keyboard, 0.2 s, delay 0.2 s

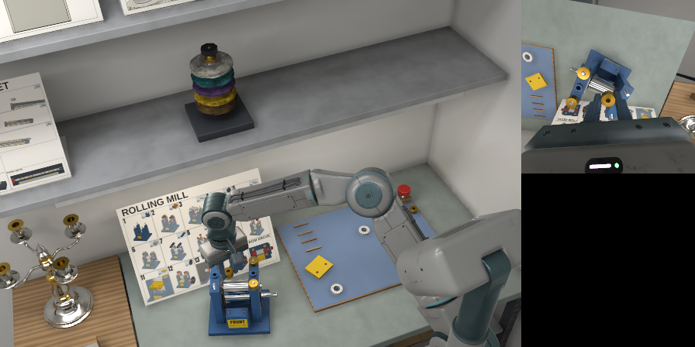R -161 1201 930, 1 100 0, -85 0 -53, 25. Base. Camera 1417, -4 68 73, 100 6 0

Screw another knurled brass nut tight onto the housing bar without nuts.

> a7 f7 s3 q3 x25
